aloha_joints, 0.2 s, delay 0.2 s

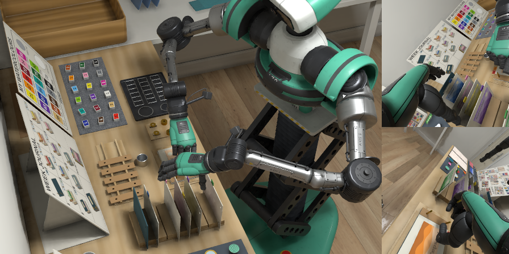R joints 46 52 -55 122 67 -58 -13, 410 -62 79, 5 3 -100, 35 93 5, 17, tips 17 24 107, 17 70 108, 6 43 73, -10 41 62, -22 40 57. L joints 70 52 -58 105 84 -54 -9, 539 90 206, 12 -19 -98, -56 80 -22, 96, tips 15 12 123, 21 -106 124, 4 -106 125, -13 -107 122, -28 -104 102. Torso joints 243. Base. Camera 1242 1022 1553, -44 -56 -70, -79 61 1
[1.220, 0.903, -1.014, 1.841, 1.464, -0.947, -0.151, 1.00, 0.015, 0.012, 0.123, 0.021, -0.106, 0.124, 0.004, -0.106, 0.125, -0.013, -0.107, 0.122, -0.028, -0.104, 0.102, 0.807, 0.913, -0.958, 2.134, 1.175, -1.017, -0.220, 0.18, 0.017, 0.024, 0.107, 0.017, 0.070, 0.108, 0.006, 0.043, 0.073, -0.010, 0.041, 0.062, -0.022, 0.040, 0.057, 0.243, 0.000, 0.000, 0.000]

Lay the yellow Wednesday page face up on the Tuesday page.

[1.221, 0.903, -1.014, 1.842, 1.463, -0.947, -0.150, 1.00, 0.015, 0.012, 0.123, 0.021, -0.106, 0.124, 0.004, -0.106, 0.125, -0.013, -0.107, 0.122, -0.028, -0.104, 0.102, 0.812, 0.936, -0.942, 2.151, 1.203, -1.026, -0.224, 0.19, 0.017, 0.025, 0.107, 0.017, 0.070, 0.107, 0.006, 0.043, 0.074, -0.010, 0.041, 0.066, -0.021, 0.039, 0.058, 0.243, 0.000, 0.000, 0.000]
